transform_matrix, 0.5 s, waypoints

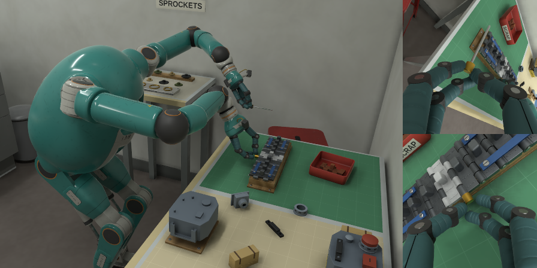R 605 -11 40, 58 -6 -81, -54 -77 -34, 3, tips 0 -12 144, 12 16 146, -12 0 142. L 545 220 122, 61 -35 -71, 36 -67 65, 0, tips 0 8 145, 12 -13 146, -12 2 144. Base. Camera 740 -1138 675, -24 86 -45, 96 29 2
right matrix: 0.602 -0.545 0.584 0.605 -0.639 -0.767 -0.057 -0.011 0.479 -0.338 -0.810 0.040; gripper: 0.003; thumb: 0.000 -0.012 0.144; index: 0.012 0.016 0.146; middle: -0.012 0.000 0.142
left matrix: 0.700 0.362 0.615 0.545 0.654 -0.670 -0.350 0.220 0.285 0.648 -0.707 0.122; gripper: 0.000; thumb: 0.000 0.008 0.145; index: 0.012 -0.013 0.146; middle: -0.012 0.002 0.144
base: 0.000 0.000 0.000

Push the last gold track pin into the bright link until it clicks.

right matrix: 0.589 -0.534 0.607 0.573 -0.689 -0.724 0.031 -0.048 0.423 -0.437 -0.794 0.081; gripper: 0.090; thumb: 0.000 -0.054 0.145; index: 0.012 0.056 0.146; middle: -0.012 0.052 0.146
left matrix: 0.706 0.357 0.612 0.542 0.649 -0.673 -0.356 0.189 0.284 0.648 -0.706 0.110; thumb: 0.000 -0.003 0.140; index: 0.012 0.003 0.139; middle: -0.012 0.007 0.142
